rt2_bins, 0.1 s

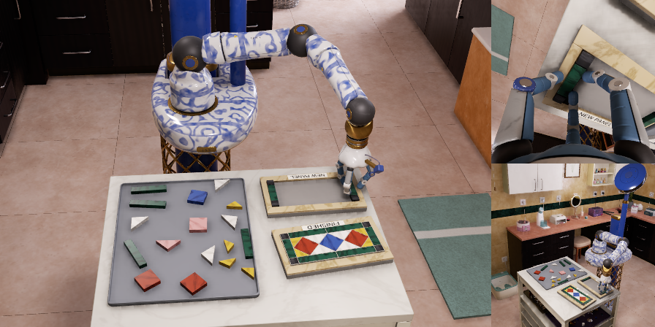R 405 448 859, 0 1 -100, 4 -100 -1, 35, tips 0 -26 147, 22 13 147, -22 13 147. Base. Camera 1767 33 2001, -79 6 -61, 7 100 1

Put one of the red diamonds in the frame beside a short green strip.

0 128 128 133 128 128 128 182 128 124 128 132 130 128 124 130 128 128 128 128
